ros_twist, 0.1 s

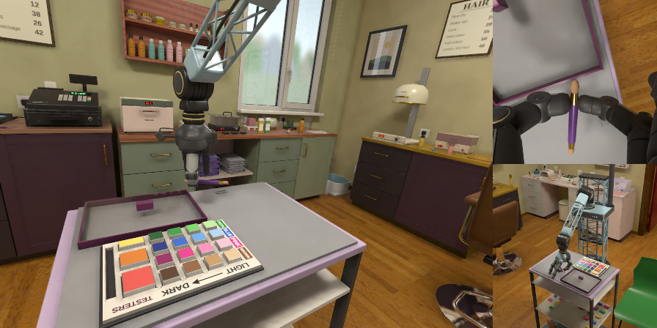R 891 189 69, 2 -4 -100, 85 -53 4, 6, tips 0 -16 158, 30 100 174, 0 13 160, -30 100 173. Base. Camera 301 490 329, 73 -62 -28, -62 -78 8

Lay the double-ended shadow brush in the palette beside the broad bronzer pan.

twist: {linear: {x: -0.126, y: 0.198, z: 0.001}, angular: {x: -0.11, y: -0.03, z: -0.83}}
gripper: {position: 0.000}
thumb: {thumb_x: 0.000, thumb_y: 0.000, thumb_z: 0.000}
index: {index_x: 0.000, index_y: 0.000, index_z: 0.000}
middle: {middle_x: 0.000, middle_y: 0.000, middle_z: 0.000}
ring: {ring_x: 0.000, ring_y: 0.000, ring_z: 0.000}
cmd_vel: {linear: {x: 0.000, y: 0.000}, angular: {z: 0.00}}
